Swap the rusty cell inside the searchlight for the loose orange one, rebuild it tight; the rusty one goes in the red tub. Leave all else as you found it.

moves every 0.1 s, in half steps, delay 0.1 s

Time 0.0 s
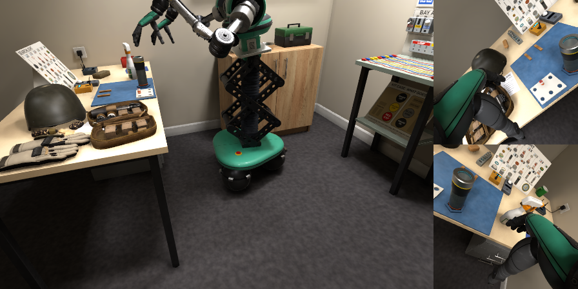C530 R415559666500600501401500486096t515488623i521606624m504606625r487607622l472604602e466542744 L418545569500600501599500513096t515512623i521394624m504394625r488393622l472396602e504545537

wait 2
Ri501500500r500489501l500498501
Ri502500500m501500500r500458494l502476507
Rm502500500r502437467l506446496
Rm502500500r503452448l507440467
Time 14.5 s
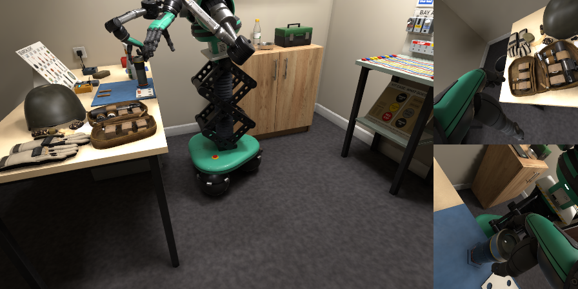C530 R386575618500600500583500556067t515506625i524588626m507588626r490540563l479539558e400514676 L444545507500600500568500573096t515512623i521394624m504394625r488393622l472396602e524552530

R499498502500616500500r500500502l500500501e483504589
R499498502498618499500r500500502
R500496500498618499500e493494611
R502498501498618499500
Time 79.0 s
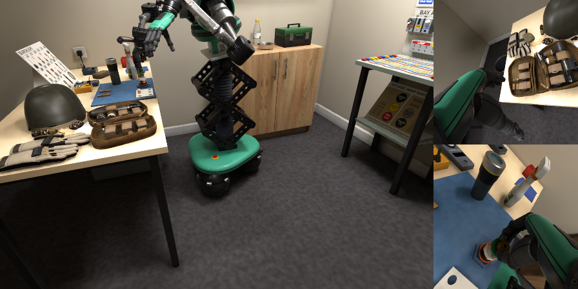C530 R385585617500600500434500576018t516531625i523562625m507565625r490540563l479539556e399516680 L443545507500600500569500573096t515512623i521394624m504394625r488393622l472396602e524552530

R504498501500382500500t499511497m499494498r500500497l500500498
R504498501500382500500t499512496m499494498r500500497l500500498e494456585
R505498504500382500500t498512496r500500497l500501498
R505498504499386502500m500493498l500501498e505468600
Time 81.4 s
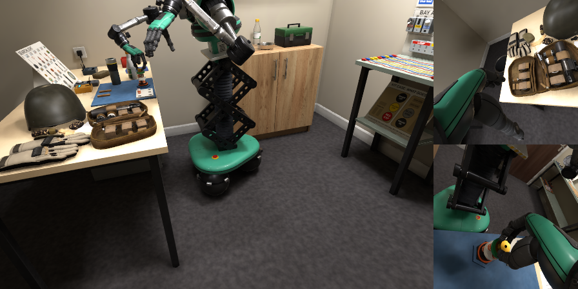C530 R385585619500600499600499498016t514532624i523561625m506565625r490543556l478542551e398521687 L443545508500600500569500573096t515512623i521394624m504394625r488393622l472396602e524552530

R498500496503380503500e520484398
R498500496503384503500t499509497i500498499m500494497
R500500497503420503500t500504499i500499500m500498499
R501498498503462503500t500499500i500501500m500501500
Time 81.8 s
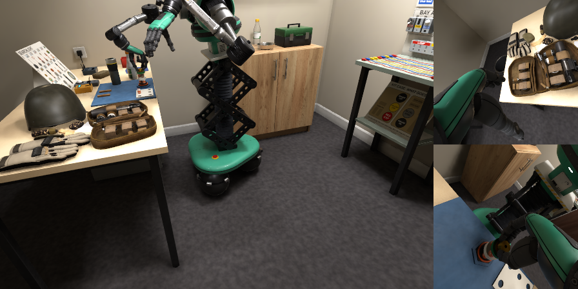C530 R385585618501600499576500565017t515531624i524561625m506566625r490543556l478542551e401519672 L443545507500600500568500573096t515512623i521394624m504394625r488393622l472396602e523552530

Ri500501500m500501500
Rt499498500i500502500m500502500
Rt499498500i500502500m500502500
R498500499t499494500i500505500m500505500r500499501l500500501
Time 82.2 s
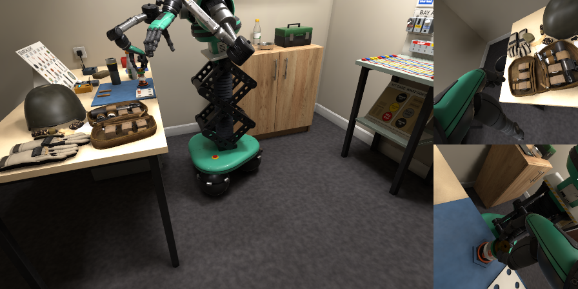C530 R385585618500600500573500569022t515529624i524564625m506568625r490543556l478542551e402518671 L443545507500600500568500573096t515512623i521394624m504394625r488393622l472396602e523552530

Rt500489500i500512500m500509500r500498503l500498504
R500500500500498500500i499513500m500506500r501497504l501497504
Rt501495500i500507500m501503500r500499506l500499504
Rr500499505l501500502
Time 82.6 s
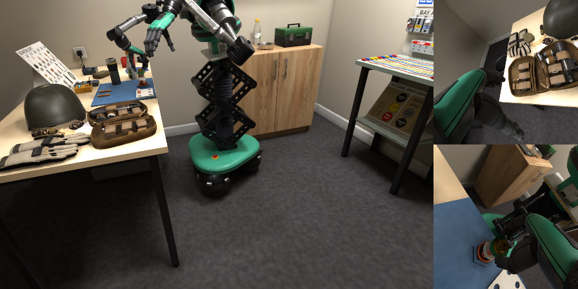C530 R385585618500600500572500569042t514519625i523577625m506575625r490540561l478539555e402518671 L443545507500600500568500573096t515512623i521394624m504394625r488393622l472396602e523552530

R499498502500522500500i500499501r500500504l501500502
R500498503500564500500l500500502e491504532
R499498504500598500500i500499500r500500502l500500502
R500496506500614500500l500500502e480504583
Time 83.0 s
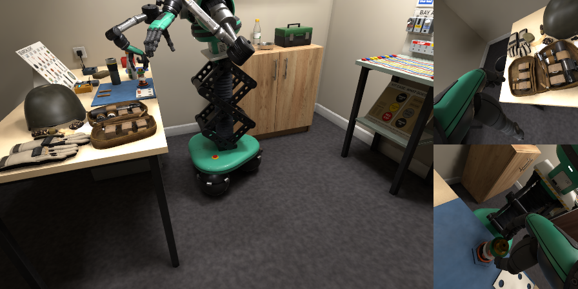C530 R385585618499600500592500539042t515518625i524576626m507576625r490540565l478540558e400519676 L443545507500600500569500573096t515512623i521394624m504394625r488393622l472396602e524552530

R500496506498616499500
R502494504498618499500e487498614
R503496503498618499500l501500501
R504496501498618499500e505486619
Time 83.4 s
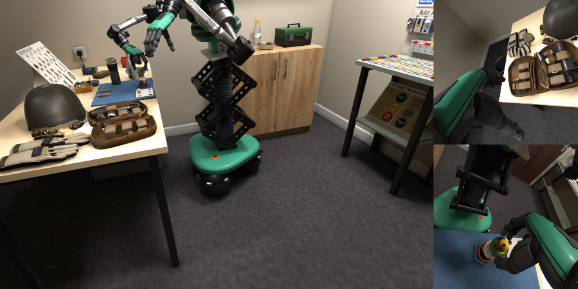C530 R385584619499600501592501460042t515518625i524575625m507576625r490540566l479539559e398519697 L443545507500600500569500573096t515512623i521394624m504394625r488393622l472396602e524552530

R506498502497616500500
R504498501497616500500e518468601
R504498501496608499500
R504498498496592499500e516438549
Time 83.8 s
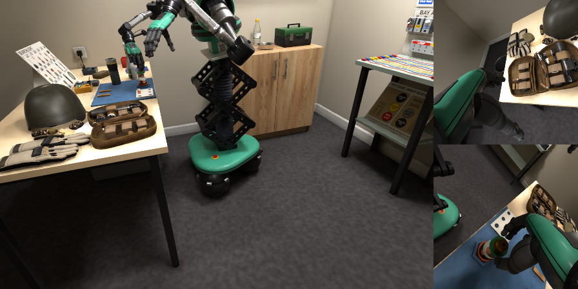C530 R386584619500600501536501407042t515518625i524575625m507576625r490540566l479539559e400514716 L443545508500600500569500573096t515512623i521394624m504394625r488393622l472396602e524552530

R504498498497578500500
R503498497499570502500
R504498498498564499500
R506498500498560499500e507466492
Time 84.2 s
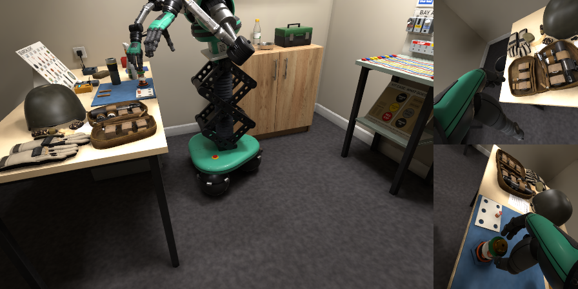C530 R386584619500600500487500401042t515518625i524575625m507576625r490540566l479539559e402499718 L443545507500600500568500573096t515512623i521394624m504394625r488393622l472396602e524552530

R506500500500558497500e500506503
R501500498500562500500
R498502499500574500500
R498498496500588500500
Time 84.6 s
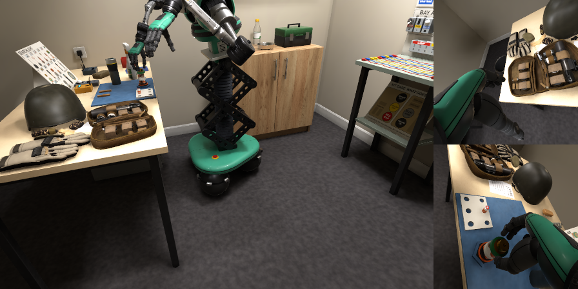C530 R387584619500600501446501416042t515518625i524575625m507576625r490540566l479539559e402502718 L443545508500600500569500573096t515512623i521394624m504394625r488393622l472396602e524552530

R501498496500602500500
R500498494500612500500e480522423
R498500496502616501500
R498500496502616501500e488520393
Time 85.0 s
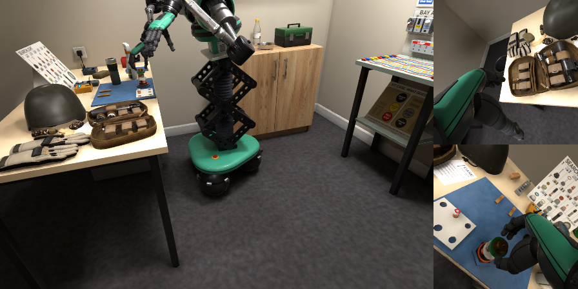C530 R386584618500600499403500475042t515518625i524575625m507576625r490540566l479539559e398507705 L444545508500600500568500573096t515512623i521394624m504394625r488393622l472396602e524552530

R498502496503616500500
R497502497501618498500t500502500i500499500m500499500e501532399
R500504500503618497500t500505500i500495500m500495500
R499502502501618498500t500505500e510540419
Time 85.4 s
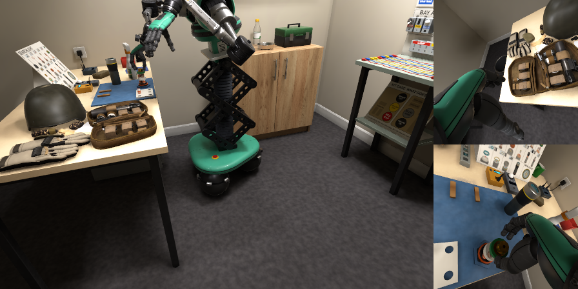C530 R386584617500600499415500552038t515520625i524574625m507574625r490540566l479539559e398513686 L444545507500600500568500573096t515512623i521394624m504394625r488393622l472396602e524552530

R499504502503616497500t500505500i500495500m500495500e515532425
R497504500501616498500t500505500i500496500m500495500
R500500500501584498500t500505500i500496500m500495500
Rt500505500i500495500m500495500
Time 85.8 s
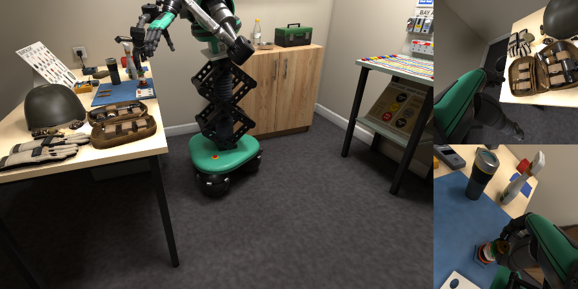C530 R385585617500600500473500596026t515527625i524567625m507567626r490540566l479539559e401520674 L443545507500600500568500573096t515512623i521394624m504394625r488393622l472396602e524552530

Rt500505500i500495500m500499500
R500500500t500505500i500495500
R500500500500496500500t500500499i500495500
Rt500502499i500499500m500498499
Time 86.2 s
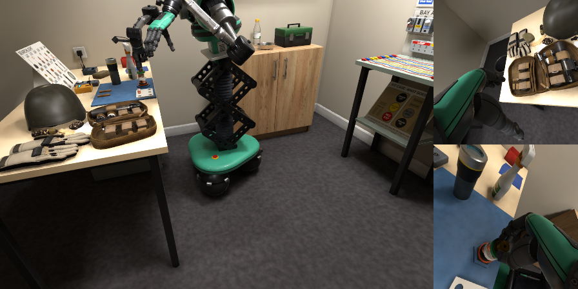C530 R385585618500600500475500597020t515530625i524563626m507567626r490540566l479539559e401520674 L443545507500600500568500573096t515512623i521394624m504394625r488393622l472396602e524552530

Rt500507498i499498499m499495498r500500499l500500499
R500500500500496500500t501513497i499496498m499494498r500500497l500500497
R501500498500464500500t501514496i499494498m500493498e495482512
R503498500500422500500r500500497l501500497
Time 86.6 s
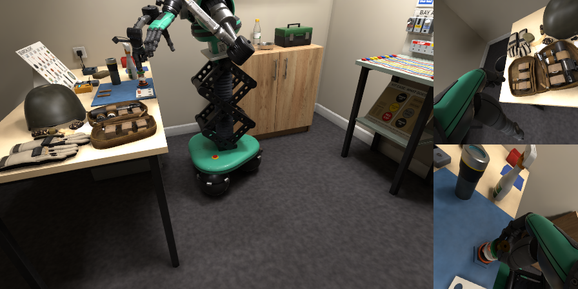C530 R385585617500600500466500594017t516532624i524562625m506566625r490540563l479539557e401519675 L443545507500600500568500573096t515512623i521394624m504394625r488393622l472396602e524552530

R504498501500390500500r500500497e486456552
R504498501500382500500r500500497l500500498
R506498502499380502500t499512497r500500497l500500498e489454579
R505498504499382502500
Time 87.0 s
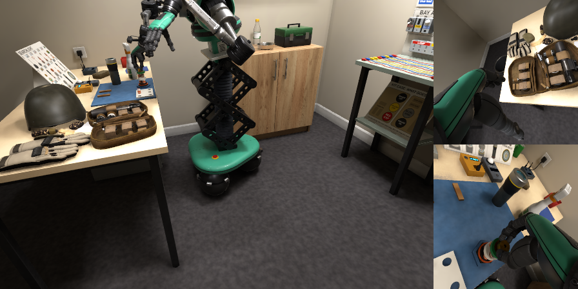C530 R386585617500600500410500543017t517532624i524562625m507566625r490540560l479540554e398511687 L443545507500600500569500573096t515512623i521394624m504394625r488393622l472396602e524552530

R505498504500382500500r500501497l500501498e499464595
R503498503500386500500
R502498504499392502500e511478600
R500498506499398502500t498512496r499501499l500501499
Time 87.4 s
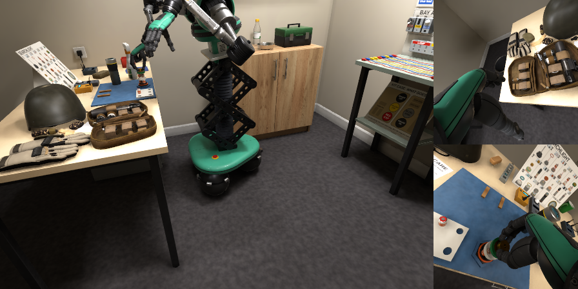C530 R387585618500600501406500466017t517532624i524562625m507566625r490541557l479541552e399505706 L443545507500600500569500573096t515512623i521394624m504394625r488393622l472396602e524552530

R500498506498404499500e517482574
R499500504498408499500
R497498503498416499500r500501499l500501499e515472534
R497498503498426499500
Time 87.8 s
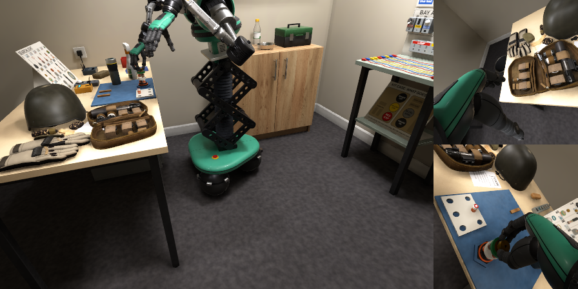C530 R387585619500600501446501416017t515532624i524562625m507566626r490542557l478542551e402501717 L443545507500600500568500573096t515512623i521394624m504394625r488393622l472396602e524552530

R497498503498434499500
R496500502497438500500e500502503
R493498499499442502500e497542519
R494500500500442500500t501511497m499492497r500501500e493580520
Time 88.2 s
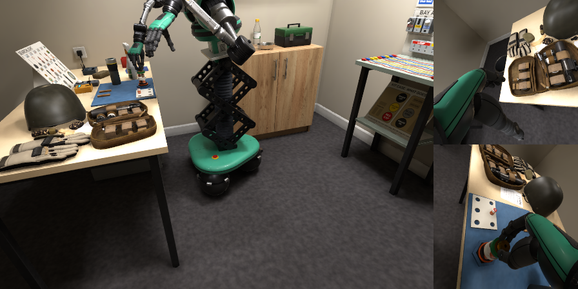C530 R387585619499600501487501401017t514532624i524562625m507567626r490542556l478542551e402501718 L444545507500600500569500573096t515512623i521394624m504394625r488393622l472396602e524552530

R495498503500432500500
R496502505498418499500
R496498502498408499500
R496500499500402500500
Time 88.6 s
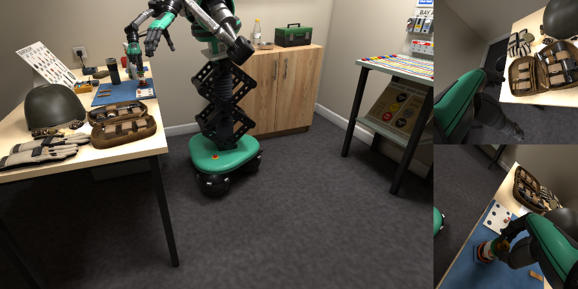C530 R386585619500600500540500408017t515532624i524562625m506566626r490543556l478542551e400516717 L444545508500600500568500573096t515512623i521394624m504394625r488393622l472396602e524552530

R496500499502396501500
R496500499502390501500e485518399
R497500497502386501500
R498500496502382501500e499498377
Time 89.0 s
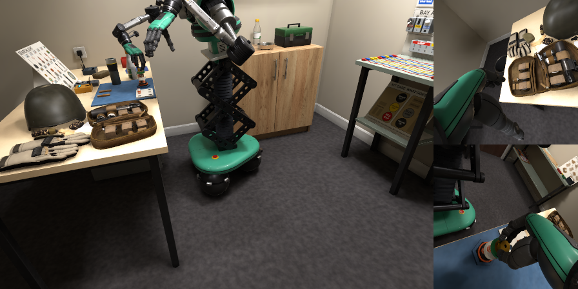C530 R385585619499600499591500459017t515532624i524562625m506566626r490543556l478542551e398521699 L443545508500600500568500573096t515512623i521394624m504394625r488393622l472396602e523552530

R498500496503380500500e509490375
R498498496503378503500
R498500496503380503500e520486398
R498498496503384503500
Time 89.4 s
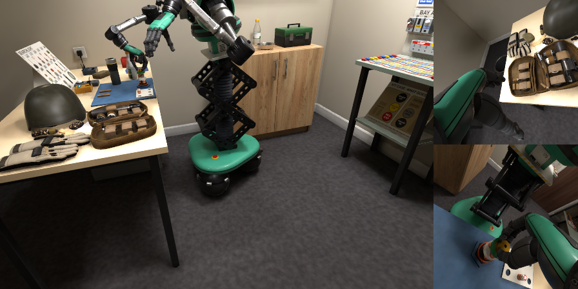C530 R385585618501600499592500540017t515532624i524562625m506566625r490543556l478542551e400520677 L443545507500600500568500573096t515512623i521394624m504394625r488393622l472396602e524552530

R498496499503422503500
R500492500503464503500
R499490502
R498490499
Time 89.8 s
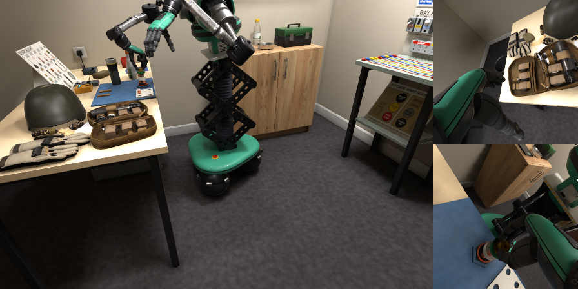C530 R385584618501600500572500569017t515532624i524562625m506566625r490543556l478542551e402518671 L443545507500600500569500573096t515512623i521394624m504394625r488393622l472396602e524552530

hold
hold
hold
hold
R497476500500526500500
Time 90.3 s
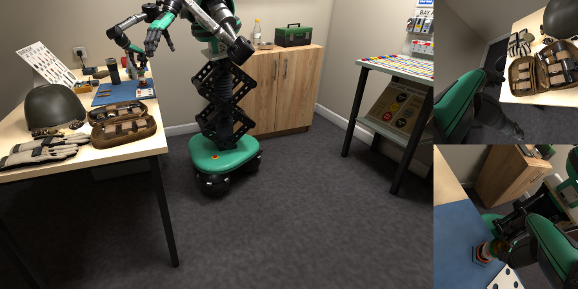C530 R385583618500600500572500569017t515532624i524562625m506566625r490543556l478542551e402518671 L443545507500600500568500573096t515512623i521394624m504394625r488393622l472396602e524552530

R491458492500554500500e495486514
R472462478500582500500e500492500
R455484460500596500500e507508480
R444496451498604499500e510518474
